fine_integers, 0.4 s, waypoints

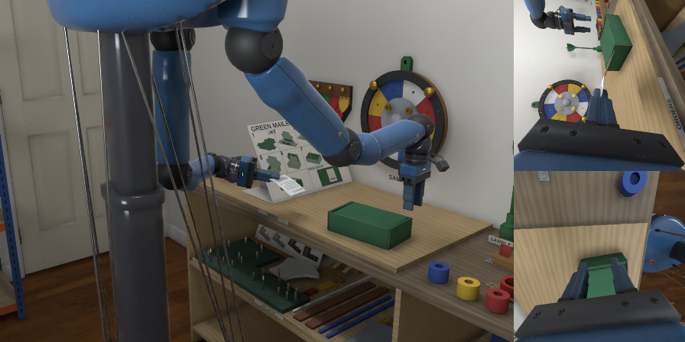R 656 -119 154, 0 0 -100, -96 -28 0, 42. L 441 279 158, 78 -60 -17, -6 20 -98, 0. Base. Camera -451 -1154 685, 48 83 -29, 87 -50 0
65637,-11887,15373,25113,-18791,13,4164,44090,27896,15838,-7786,18577,-14646,27,0,0,0

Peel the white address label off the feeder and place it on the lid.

65640,-11892,15365,25114,-18796,10,4164,49787,20250,15531,-7794,18546,-14643,0,2,10,-2
